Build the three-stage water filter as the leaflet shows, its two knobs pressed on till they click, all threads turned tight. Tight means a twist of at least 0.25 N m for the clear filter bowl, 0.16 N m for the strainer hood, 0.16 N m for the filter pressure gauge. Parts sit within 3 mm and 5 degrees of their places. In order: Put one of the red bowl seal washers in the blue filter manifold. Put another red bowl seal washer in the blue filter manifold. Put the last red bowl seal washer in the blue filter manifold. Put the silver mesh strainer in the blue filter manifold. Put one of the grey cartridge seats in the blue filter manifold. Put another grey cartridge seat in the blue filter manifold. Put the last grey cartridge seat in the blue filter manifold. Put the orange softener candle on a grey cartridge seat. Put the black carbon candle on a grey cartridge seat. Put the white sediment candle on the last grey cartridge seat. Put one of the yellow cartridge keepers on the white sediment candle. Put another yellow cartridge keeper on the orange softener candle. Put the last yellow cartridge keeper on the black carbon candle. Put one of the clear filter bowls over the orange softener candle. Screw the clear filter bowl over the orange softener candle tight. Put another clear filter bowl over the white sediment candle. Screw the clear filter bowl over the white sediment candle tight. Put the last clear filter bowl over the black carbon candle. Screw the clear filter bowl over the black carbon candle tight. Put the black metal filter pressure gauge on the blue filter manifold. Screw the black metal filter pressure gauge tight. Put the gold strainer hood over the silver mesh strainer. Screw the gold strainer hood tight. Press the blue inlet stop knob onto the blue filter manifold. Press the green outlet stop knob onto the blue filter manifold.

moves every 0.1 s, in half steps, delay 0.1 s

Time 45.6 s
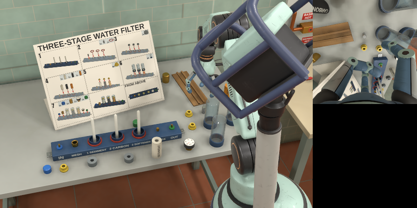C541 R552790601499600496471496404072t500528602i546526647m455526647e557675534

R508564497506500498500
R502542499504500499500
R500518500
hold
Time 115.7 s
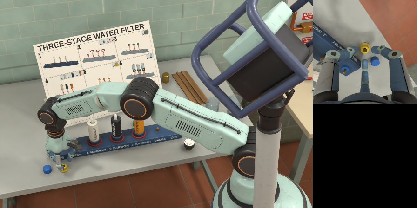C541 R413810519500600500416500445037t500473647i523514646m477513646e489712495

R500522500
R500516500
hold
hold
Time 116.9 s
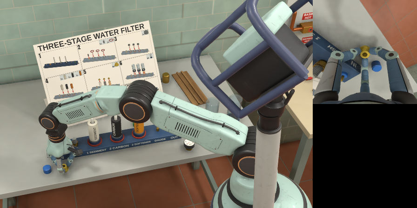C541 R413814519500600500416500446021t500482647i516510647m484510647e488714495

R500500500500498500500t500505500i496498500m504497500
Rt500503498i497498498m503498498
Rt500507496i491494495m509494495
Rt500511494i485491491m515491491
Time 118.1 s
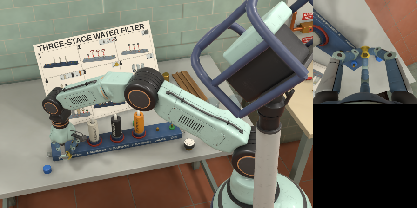C541 R419796526500600500416500445016t500485646i515508646m486508646e495700498

R538410544
R542414549
R548422556
R551436559
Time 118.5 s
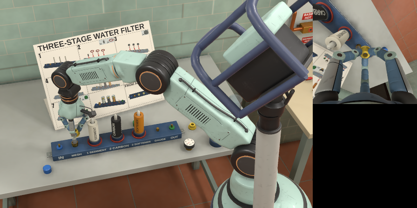C541 R429777536499600500416499445016t500485646i515508646m486508646e504687501

R551458559
R548480554
R537500540
R522510527
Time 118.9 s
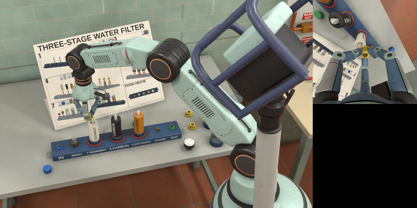C541 R439771548500600500416499445016t500485646i515508646m486508646e511682504

R510510511
hold
hold
R499510498
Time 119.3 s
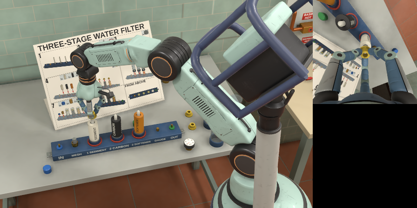C541 R441772549500600500417500445016t500485646i515508646m486508646e511682505

R497520499
R497524499
R500522500
R502522499
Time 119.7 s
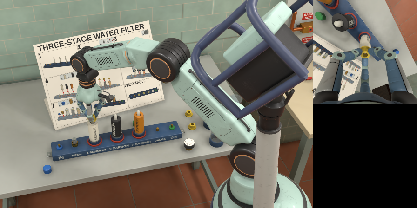C541 R440777549500600500417500445016t500485646i515509646m486508646e510683506

R502522499
R502516499
Rm515493492
hold
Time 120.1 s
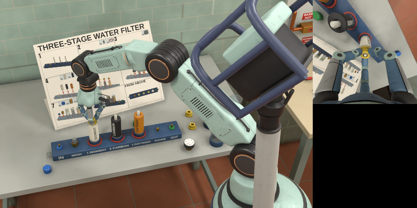C541 R440780549500600500416500445016t500485646i515509646m486508646e509684506

hold
R501500497500502500500t500506497i492495496m508496496
Rt500499500i500499500m500499500
Rt500498500i502501500m498501500
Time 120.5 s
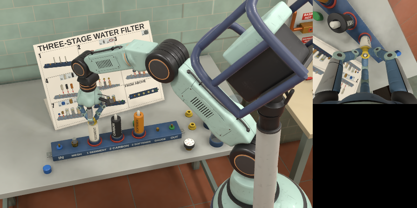C541 R440780549500600500416500446018t500484646i515509646m485509646e509684506

Rt500496500i504502500m497502500
Rt500493500i507504500m495504500
Rt500492500i506503500m494504500
Rt500495500i504502500m496502500
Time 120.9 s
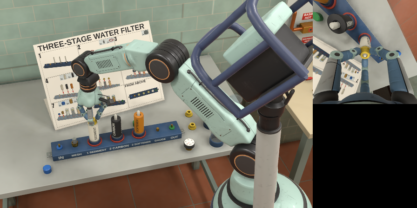C541 R441780549500600500416500446031t500477646i520512646m480512646e509684506

R501498502t500496500i503501500m497502500
R504486507
R512472517500498500500
R531464536500496500500
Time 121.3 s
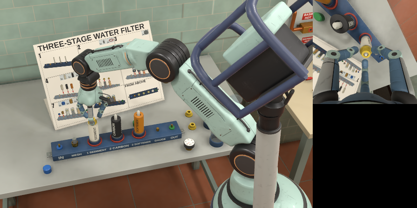C541 R442777551500600500416500445037t500473646i523513646m477514646e510683506

R549464553500492500500
R567474562500490500500
R579488564500488500500
R586500560500486500500
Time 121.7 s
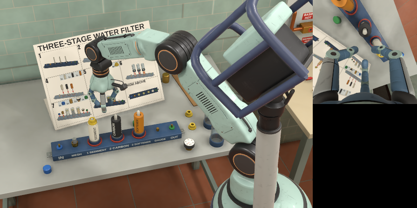C541 R456771563499600500420499439037t500473646i523513646m477514647e519678510

R588510555500486500500
R589520550500486500500
R589526546501484497500
R591532543501484497500
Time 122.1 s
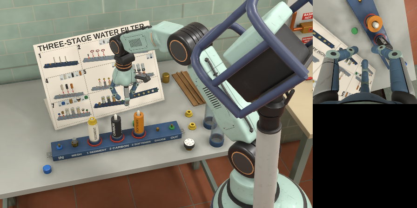C541 R476775574499600500428499431037t500473646i523513646m477514647e527674515

R590536542500486500500
R589538540500486500500
R589542538502486499500
R588544536501486497500
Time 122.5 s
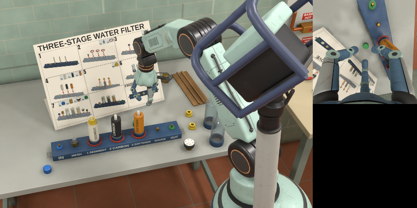C541 R496784582499600500436499423037t500473646i523513646m477514647e534673520

R588544536499484498500
R585544535500484500500
R587548534502486499500
R585548533502486499500
